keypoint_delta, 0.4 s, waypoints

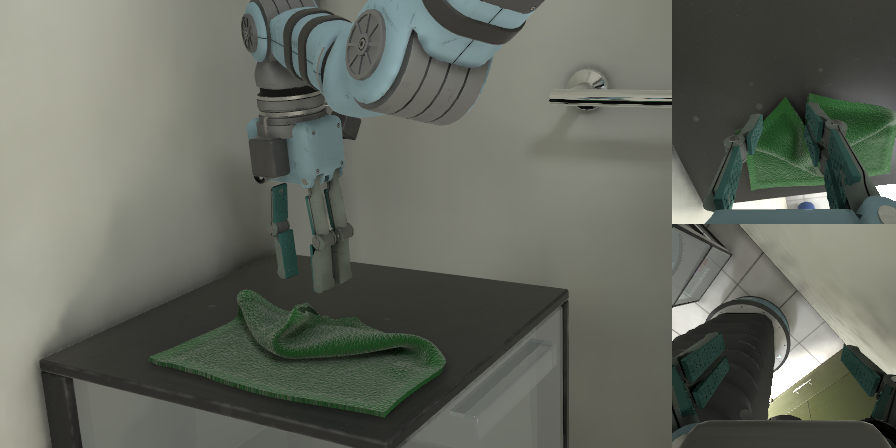R 573 458 848, 0 100 0, 98 0 21, 120. L -45 281 928, 3 100 3, 74 0 -67, 48. Camera 1227, -2 25 97, 100 6 0

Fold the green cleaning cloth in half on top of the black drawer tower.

R500500500 L512544525478497474482499464
